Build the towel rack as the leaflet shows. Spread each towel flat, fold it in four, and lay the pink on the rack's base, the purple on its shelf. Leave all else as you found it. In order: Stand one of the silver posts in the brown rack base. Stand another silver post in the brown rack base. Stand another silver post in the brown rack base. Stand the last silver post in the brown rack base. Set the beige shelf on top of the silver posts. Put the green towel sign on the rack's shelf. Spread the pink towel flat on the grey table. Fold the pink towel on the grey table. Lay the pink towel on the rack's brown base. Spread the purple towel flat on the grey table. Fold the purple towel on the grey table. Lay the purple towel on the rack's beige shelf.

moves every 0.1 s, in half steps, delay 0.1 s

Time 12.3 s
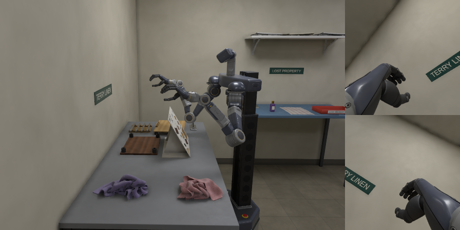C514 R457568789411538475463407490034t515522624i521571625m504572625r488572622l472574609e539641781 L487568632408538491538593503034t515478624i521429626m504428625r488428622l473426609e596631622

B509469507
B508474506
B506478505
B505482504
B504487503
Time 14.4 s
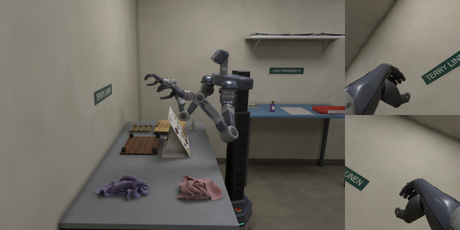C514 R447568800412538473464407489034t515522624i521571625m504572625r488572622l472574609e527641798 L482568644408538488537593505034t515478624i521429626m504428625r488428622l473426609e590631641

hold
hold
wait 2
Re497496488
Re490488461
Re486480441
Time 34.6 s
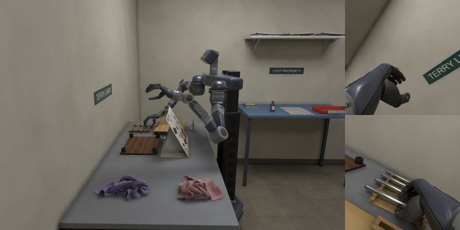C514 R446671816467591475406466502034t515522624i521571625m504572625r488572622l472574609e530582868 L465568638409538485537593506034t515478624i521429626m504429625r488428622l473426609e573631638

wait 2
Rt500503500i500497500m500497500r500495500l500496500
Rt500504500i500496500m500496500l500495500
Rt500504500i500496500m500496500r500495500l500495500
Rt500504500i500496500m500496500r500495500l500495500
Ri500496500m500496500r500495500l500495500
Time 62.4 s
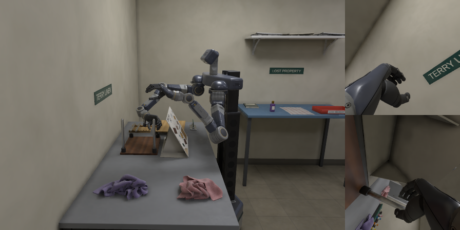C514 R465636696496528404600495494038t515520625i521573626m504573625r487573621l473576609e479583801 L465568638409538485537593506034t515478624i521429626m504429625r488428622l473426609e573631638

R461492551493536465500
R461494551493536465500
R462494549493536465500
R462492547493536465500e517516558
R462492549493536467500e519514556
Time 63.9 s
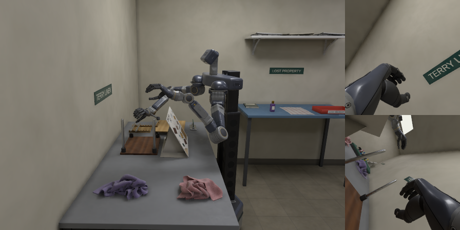C514 R431633739441547434508423437038t515520625i521573626m504573625r487573621l473576609e498596846 L465568638409538485537593506034t515478624i521429626m504429625r488428622l473426609e573631638

R493524602493536467500
R493524604493536465500
R493524604493536465500
R493524604495536465500e567518532
R491524604495536465500e568526524
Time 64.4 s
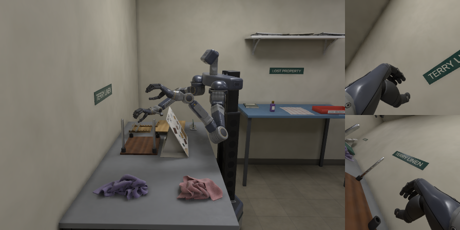C514 R428642771440565454457425450038t515520625i521573626m504573625r487573621l473576609e522602862 L465568638409538485537593506034t515478624i521429626m504429625r488428622l473426609e573631638

R491526604493536465500e575554513
R491526604493536465500e585600487
R491524604495536465500e577612467
R493524604495536465500e549580466
R491528608495538465500
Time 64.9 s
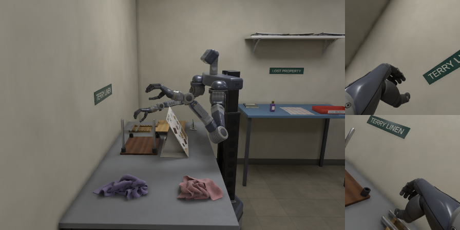C514 R426649800451581468421443476038t515520625i521573626m504573625r487573621l473576609e541623859 L465568638409538485537593506034t515478624i521429626m504429625r488428622l473426609e573631638

R491526602495534467500
R493520582496528474500
R495514556498520482500
R497508532499512490500
hold
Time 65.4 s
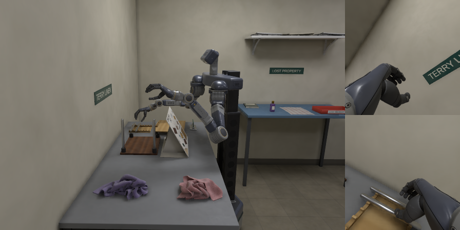C514 R424656822465590475407464500038t515520625i521573626m504573625r487573621l473576609e542624858 L465568638409538485537593506034t515478624i521429626m504429625r488428622l473426609e573631638

R502498502
R502496500500500500500
hold
hold
hold
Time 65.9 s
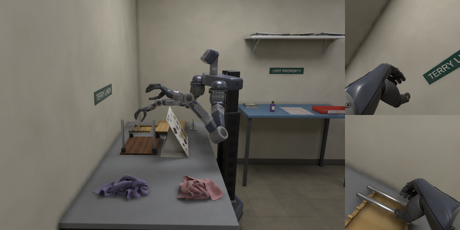C514 R424656824466591475406466502038t515520625i521573626m504573625r487573621l473576609e541624858 L465568638409538485537593506034t515478624i521429626m504429625r488428622l473426609e573631638

hold
R502500496
hold
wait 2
R501506494t500502500i500498500m500498500r501499500l500498500
R497516486
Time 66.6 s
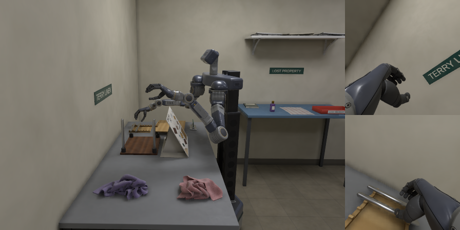C514 R424656823466591475406465502038t515520625i521573626m504573625r487573621l473576609e541625858 L465568638409538485537593506034t515478624i521429626m504429625r488428622l473426609e573631638

R494530475
R492538471e485516485
R494538477e487514487
R497536488e493516485
R501530494500500500500e497512490
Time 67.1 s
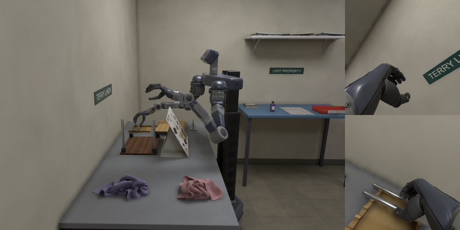C514 R422665817466591475406466502034t515522625i521571625m504571625r488572621l473574609e539630854 L465568638409538485537593506034t515478624i521429626m504429625r488428622l473426609e573631638

R502522498e499508494
R502514500e498504496
R502508500e498502498
R502504500e498500498
Re498500498
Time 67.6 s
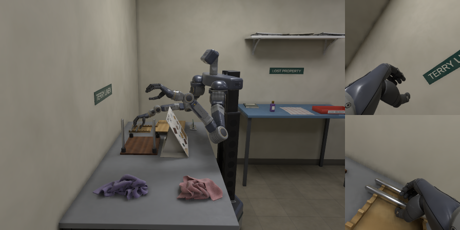C514 R422670817466591475406466502034t515522625i521571625m504571625r488572621l473574609e539631853 L465568638409538485537593506034t515478624i521429626m504429625r488428622l473426609e573631638

hold
hold
Rt500506500i500495500m500495500r500496501l500496500
hold
Rt500506500i500494500m500495500r500495500l500496500
Rt500505500i500494500m500495500r500494500l500495500
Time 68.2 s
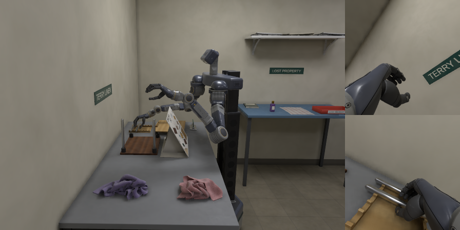C514 R422671817466591475406466502026t515526625i521568626m504567625r488570622l473571609e539631853 L465568638409538485537593506034t515478624i521429626m504429625r488428622l473426609e573631638

Rt500505500i500494500m500495500r500494500l500495500
Rt500500499i500494500m500495500r500495500l500495500
Ri500494500m500495500r500494500l500495500
Ri500498500m500495500r500495500l500495500
Ri500500499m500494499r500494500l500495500
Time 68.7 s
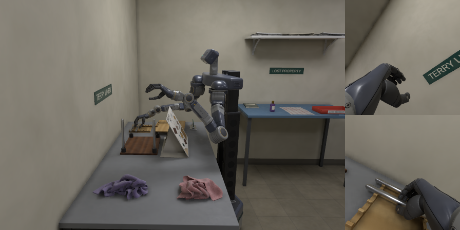C514 R422670817466591475406466502016t515528624i521559626m504559626r488560622l473563609e539631853 L465568638409538485537593506034t515478624i521429626m504429625r488428622l473426609e573631638

Rt500503500i500496499m500499499r500493500l500492500
Rt501510498i500493498m501499499r500496499
Rt501517495i500490497m501497498
Rt501519494r500496498
Ri499491497m500496499r500497499
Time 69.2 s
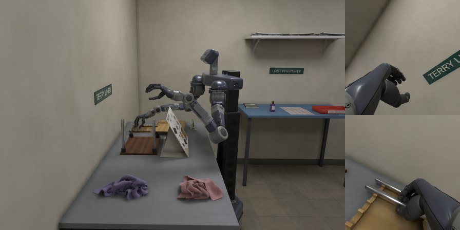C514 R422671817466591475406466502013t515529624i522557625m504557625r488556622l472556610e539630853 L465568638409538485537593506034t515478624i521429626m504429625r488428622l473426609e573631638

Rt501518495l500497499
Ri499490497
Rr501496498
hold
hold
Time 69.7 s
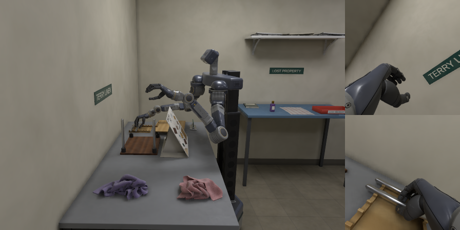C514 R422670817466591475406466502013t515529624i521557626m504557625r488556622l472555610e539630853 L465568638409538485537593506034t515478624i521429626m504429625r488428622l473426609e573631638

R502498500
R502490500
R502478500
R502460502r500498499l501499500
R502446500500500500500
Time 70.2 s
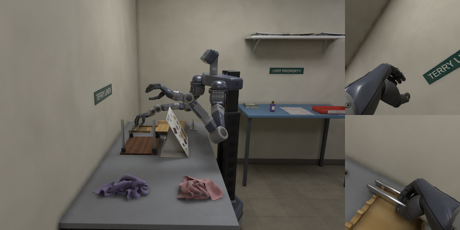C514 R422666817466591475406466502013t516529624i521557626m504556625r488555622l473554609e539630854 L465568638409538485537593506034t515478624i521429626m504429625r488428622l473426609e573631638

R508436495504496502500
R516434483509492507500
R527434470517488512500
R540434455527482516500
R549434446532476521500e517486514
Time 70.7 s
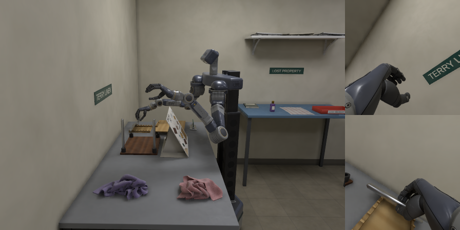C514 R427648811461591484410459488013t516529624i521557626m504556625r488555622l473554610e541627856 L465568638409538485537593506034t515478624i521429626m504429625r488428622l473426609e573631638

R553434442534474521500e513482515
R553436442534474521500e507482515
R553436440534474523500e501480514
R553438440534474523500e495474516
R553438442534472521500e487468515
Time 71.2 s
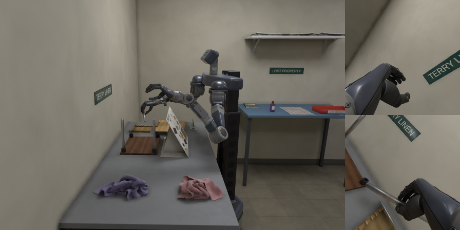C514 R440632797445584500425451456013t516529624i521557626m504556625r488555622l473554610e543623860 L465568638409538485537593506034t515478624i521429626m504429625r488428622l473426609e573631638

R543444444536472521500e475466514
R525458444536474523500e461468509
R501476444534474523500t499518494i499489496m500498499
R477496444534474521500
R459510446534474521500
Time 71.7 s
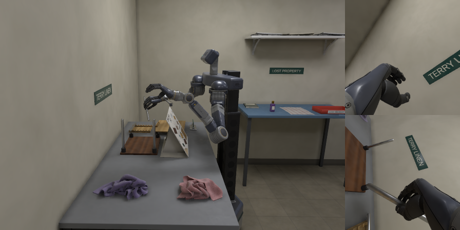C514 R445620781427568510451459423013t516529624i521557626m504557625r488555622l473554610e535615862 L465568638409538485537593506034t515478624i521429626m504429625r488428622l473426609e573631638

R450514448534474523500
R448516447534474523500
R448518447536474523500
R448516447534474523500
R446516449534472523500
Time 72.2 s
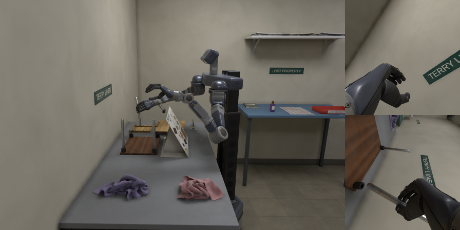C514 R430624766412547510479482404013t516529624i521557626m504557625r488555622l473554610e516608857 L465568638409538485537593506034t515478624i521429626m504429625r488428622l473426609e573631638

R450520453532476521500
R459524462527480516500
R472528473519486512500
R487532489509492507500
R498530496504496504500
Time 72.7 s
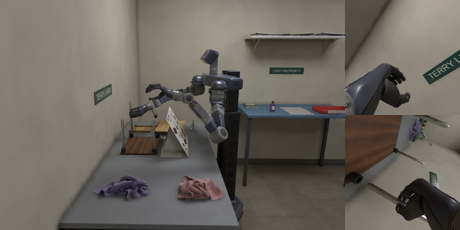C514 R418632755405530502499505400012t516529624i521557626m504557625r488555622l473554610e502603848 L465568638409538485537593506034t515478624i521429626m504429625r488428622l473426609e573631638

R502522500
R502512500t498517495i499488495
hold
hold
R502498502
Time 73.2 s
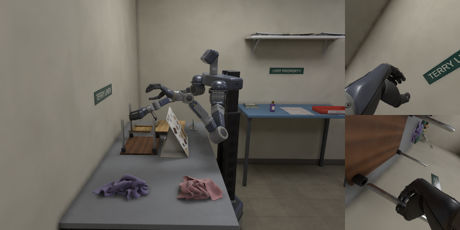C514 R418635754404529502500506400013t515529624i521557626m504557625r488555622l473554610e503607847 L465568638409538485537593506034t515478624i521429626m504429625r488428622l473426609e573631638

hold
hold
hold
R502498502
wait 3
R504502500
R504506498
R504510498500500502500
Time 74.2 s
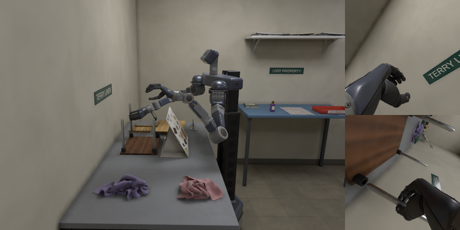C514 R418635755404529502500506400013t515529624i521557626m504557625r488555622l473554610e504607847 L465568638409538485537593506034t515478624i521429626m504429625r488428622l473426609e573631638

R502514498t499518494m500499499l499499500
R502514498500500502500
R502514498
R502516500
R502516502
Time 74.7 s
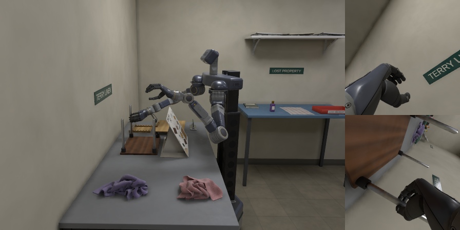C514 R418640754404528502500506400013t515529624i521557626m504557625r488555622l472554610e505613846 L465568638409538485537593506034t515478624i521429626m504429625r488428622l473426609e573631638

R504518502
R504520500
R502516500
R502510500
R502504500
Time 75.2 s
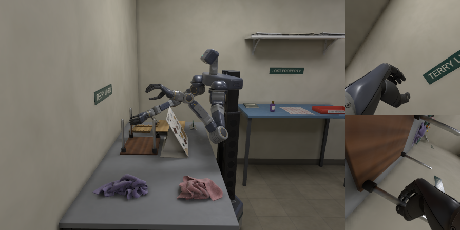C514 R418645754404528502500506400013t515529624i521557626m504557625r488555622l472554610e508618844 L465568638409538485537593506034t515478624i521429626m504429625r488428622l473426609e573631638

Rt498517494m500499500r500499500l501500499
hold
hold
Rt499509498i500494498m500499500l500499500
Rt501500500i500499500m500500499r500500499
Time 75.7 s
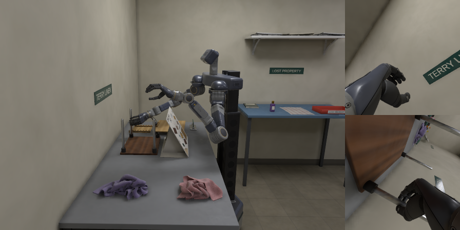C514 R418646754404528502500506400013t515529624i521557626m504557625r487555622l473555609e508619844 L465568638409538485537593506034t515478624i521429626m504429625r488428622l473426609e573631638

Rt500498500i500501500m500501500r500501500l500501500
Rt500498500i500503500m500503500r500503500l500503500
Rt499497500i500504500m500505500r500505500l500505500
Rt500494500i500511500m500510500r500512500l500510500
Rt500492500i500513500m500513500l500514500
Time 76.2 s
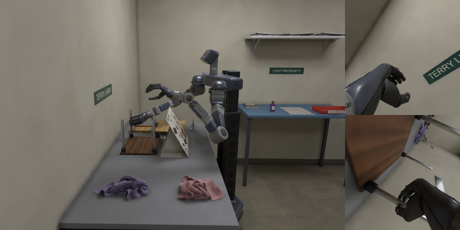C514 R418645754404528502500506400021t515525624i521561626m504561625r487560622l473558609e508618844 L465568638409538485537593506034t515478624i521429626m504429625r488428622l473426609e573631638

Rt500496500r500511500
Rr500507500l500510500
hold
hold
hold
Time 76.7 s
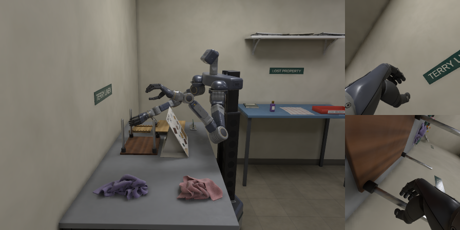C514 R418646754404528502500506400038t515520624i521573626m504573625r487573622l473575609e508618844 L465568638409538485537593506034t515478624i521429626m504429625r488428622l473426609e573631638

hold
R504498500
R508496501
R516492501
R528486500
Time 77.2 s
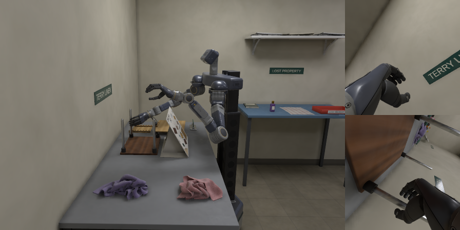C514 R419645754404528502500506400038t515520624i521573626m504573625r487573622l473575609e508618845 L465568638409538485537593506034t515478624i521429626m504429625r488428622l473426609e573631638

R542478500
R550470504498502500500
R549466510496504498500e518488524
R538464529489508493500e521482530
R519460554481514488500
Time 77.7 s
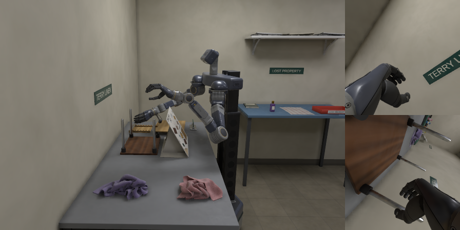C514 R429639755404529503498504400038t515520624i521573626m504573625r487573622l473575609e512617849 L465568638409538485537593506034t515478624i521429626m504429625r488428622l473426609e573631638

R503456577473518484500
R490452593470522481500
R483452601466526479500
R483452601464526477500
R483452603466524477500
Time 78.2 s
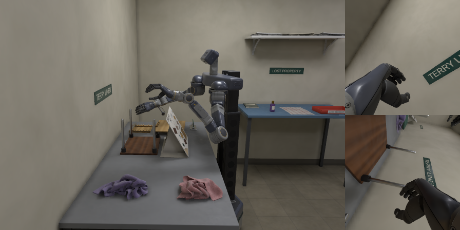C514 R429626779413548511476477406038t515520624i521573626m504573625r487573622l473575609e526604863 L465568638409538485537593506034t515478624i521429626m504429625r488428622l473426609e573631638

R483452603466524479500
R483454601466526479500
R481462599466526479500
R481480585466526479500
R482506567464526477500
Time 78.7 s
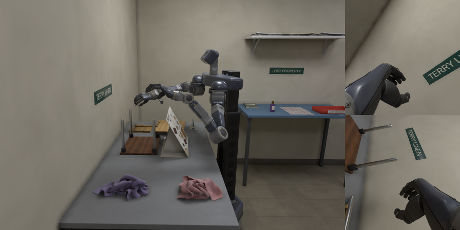C514 R425616805426567511451458423038t515520624i521573626m504573625r487573622l473575609e535585870 L465568638409538485537593506034t515478624i521429626m504429625r488428622l473426609e573631638

R480536546464526477500
R479560530464526479500e488554497
R480576520464526477500e485574493
R480578520464526477500e485574489
R480578518464526477500e481566484
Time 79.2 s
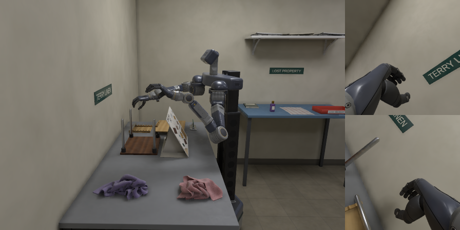C514 R420628817445584500425451456038t515520624i521573626m504573625r487573622l473575609e534589869 L465568638409538485537593506034t515478624i521429626m504429625r488428622l473426609e573631638

R480578518466526477500e479556482
R480576518466526479500e479546482
R482572521468524479500e479540482
R486560517473520484500e481530484
R491540511481514488500e485518489
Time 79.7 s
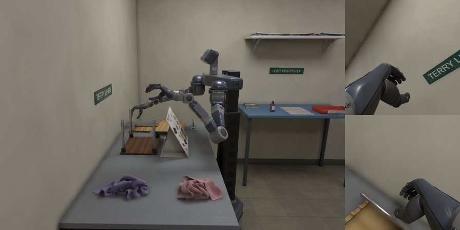C514 R414652822463591480408462495038t515520624i521573626m504573625r487573622l473575609e528605864 L465568638409538485537593506034t515478624i521429626m504429625r488428622l473426609e573631638

R495522506489508493500e489512491
R500506502496504498500e494506495
hold
R502498500
hold
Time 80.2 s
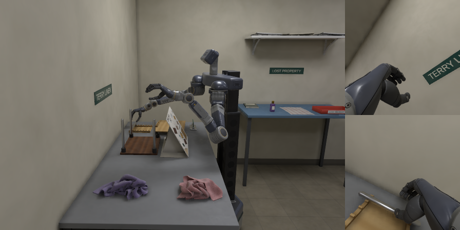C514 R413657823466591475406466503038t515520624i521573626m504573625r487573622l473575609e527607863 L465568638409538485537593506034t515478624i521429626m504429625r488428622l473426609e573631638

hold
R499504492t500503500i500497499r500499500l500499500
R497514484t500508499i500494499m500498500
R494526475500502500500t500503500i500498500m500499500
R490534473t500499500i500501500m500499500r500499500
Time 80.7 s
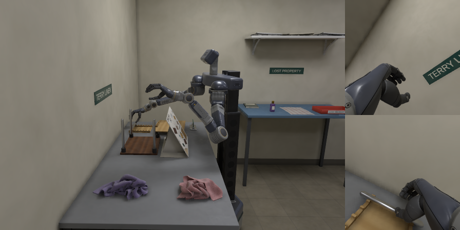C514 R412659821466591475406466503031t515525624i521569625m504572625r487573622l473575609e526608862 L465568638409538485537593506034t515478624i521429626m504429625r488428622l473426609e573631638

R492534479
R497532486
R501528494
R502522498
R502514500
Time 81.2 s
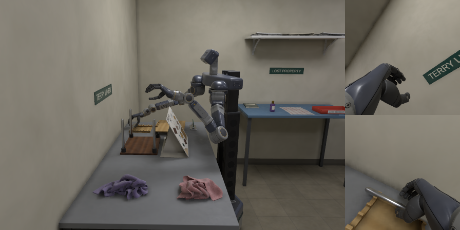C514 R410669817466591475406466504034t515522624i521571625m504572625r487572622l473575609e524617857 L465568638409538485537593506034t515478624i521429626m504429625r488428622l473426609e573631638

R502508500
hold
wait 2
Rt500504500i500496500m500495500r500495500l500496500
hold
Ri500496500m500495500r500495500l500496500
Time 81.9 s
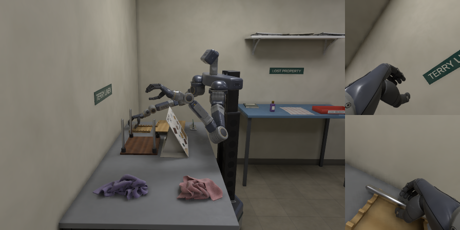C514 R410670817466591475406466504032t515523624i521570625m504571625r487571622l473573609e524618856 L465568638409538485537593506034t515478624i521429626m504429625r488428622l473426609e573631638

Rt500503500i500496500m500495500r500495500l500495500
Rt500503500i500496500m500495500r500495500l500495500
Rt500503500i500496500m500495500r500494500l500495500
Rt499503500i500496500m500495500r500494500l500494500
Rt499501500i500496500m500495500r500494500l500494500
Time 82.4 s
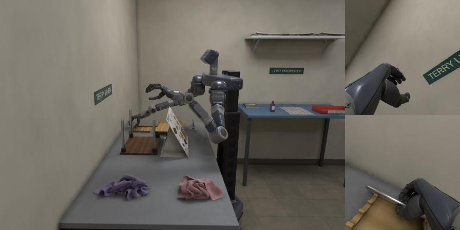C514 R410670817466591475406466504019t516528624i521563625m504561625r487561622l473565609e524618856 L465568638409538485537593506034t515478624i521429626m504429625r488428622l473426609e573631638

Rt500499500i500496500m500495500r500494500l500494500
Ri500496500m500499500r500499500l500494500
Ri500495500m500501500l500494500
Ri500495500l500495500
Rt500506499i500499499m500498499r500498499l500498500
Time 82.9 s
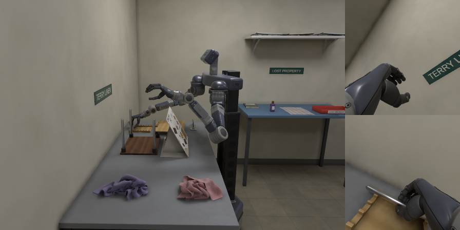C514 R410670817466591475406466504016t515527624i521557626m504558626r487557622l472555610e524618856 L465568638409538485537593506034t515478624i521429626m504429625r488428622l473426609e573631638

Rt501513497i500496498m500496499
Rt501519495i500493497m500494498r500497499
Rt501518495i500492497
Rt501518495i499491497m501495498r501497499l501497499
hold
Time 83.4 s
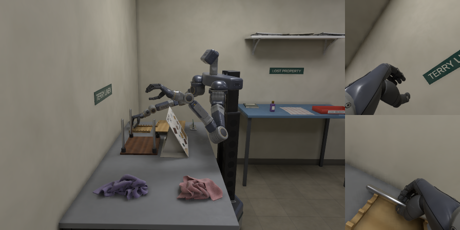C514 R410670817466591475406466503013t515529624i521557625m504557625r487556622l472555610e524618856 L465568638409538485537593506034t515478624i521429626m504429625r488428622l473426609e573631638

hold
Rm500495498
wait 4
R502492500
R502480500
R502462500e499484508
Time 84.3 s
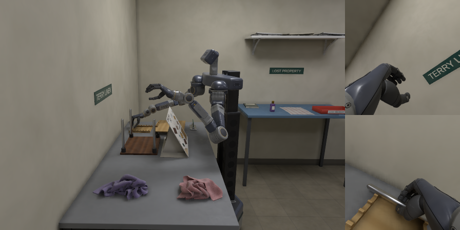C514 R410669817466591475406466503013t516529624i520557625m504556625r488555621l473553609e524617857 L465568638409538485537593506034t515478624i521429626m504429625r488428622l473426609e573631638

R502448500e497476512
R505440494502498502500e501476512
R509440485505492506500e505480512
R519446471509486515500e513484513
R528454458514478521500e519496510
